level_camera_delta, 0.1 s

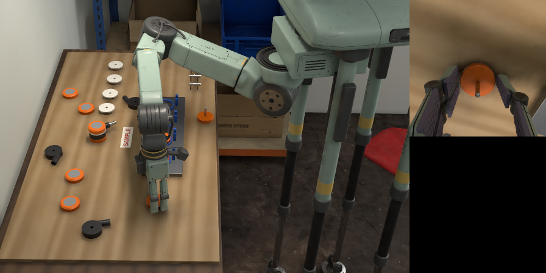R -102 1095 1164, 0 100 0, -31 0 95, 55. Base. Camera 1932, 1 61 79, 100 -2 0

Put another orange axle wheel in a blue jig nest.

R500500500500500500488 B500500500
